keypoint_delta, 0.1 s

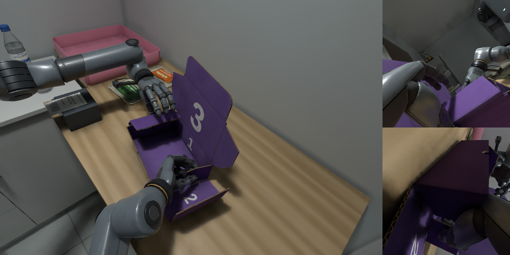R 37 509 326, 80 49 36, -41 0 91, 0, tips 16 39 124, 24 54 124, 6 52 124, -13 52 120. L -70 438 494, 40 63 -66, -32 77 55, 95, tips 17 16 121, 28 -95 125, 6 -97 125, -17 -97 121. Base. Camera 551, 5 70 71, 100 -8 0

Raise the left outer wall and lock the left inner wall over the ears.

R500502501501500499501500499t501517494i500494498m500492496r500497499 L501501497504494502499517512t500497501i499511500m500511500r501511500 B500500500
